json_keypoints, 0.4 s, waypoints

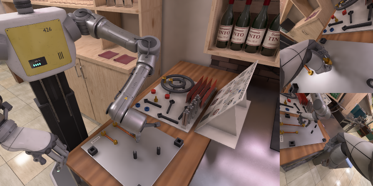R 564 -177 221, 0 0 -100, 64 77 0, 38, tips 14 24 134, 25 78 135, 6 78 135, -11 78 131. L 550 164 41, 0 1 -100, 87 -49 0, 28, tips 15 -29 135, 26 -73 136, 7 -73 136, -11 -44 70. Base. Camera 990 -165 676, -63 52 -58, 66 75 -5
{"right": {"points": [563.8, -176.5, 340.9, 545.4, -199.4, 220.9, 582.7, -154.6, 220.8], "thumb": [14.1, 23.6, 134.0], "index": [24.7, 78.0, 135.4], "middle": [6.3, 78.1, 135.1], "ring": [-11.2, 78.2, 131.3]}, "left": {"points": [549.6, 163.6, 160.8, 570.9, 152.7, 40.8, 529.3, 176.1, 40.8], "thumb": [15.0, -29.0, 134.6], "index": [25.7, -72.6, 135.6], "middle": [6.7, -73.3, 135.7], "ring": [-10.7, -43.9, 70.0]}, "base": [0.0, 0.0, 0.000]}

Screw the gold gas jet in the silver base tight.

{"right": {"points": [564.2, -175.3, 340.8, 545.7, -198.5, 220.9, 583.0, -153.7, 220.7], "thumb": [13.9, 23.3, 134.0], "index": [24.7, 78.4, 135.6], "middle": [6.3, 78.4, 135.1]}, "left": {"points": [549.0, 166.2, 159.9, 571.5, 176.0, 40.0, 527.4, 157.4, 39.7], "thumb": [14.6, -29.0, 134.5], "index": [25.3, -72.6, 135.6], "middle": [6.6, -73.4, 135.8], "ring": [-10.7, -43.0, 71.6]}}
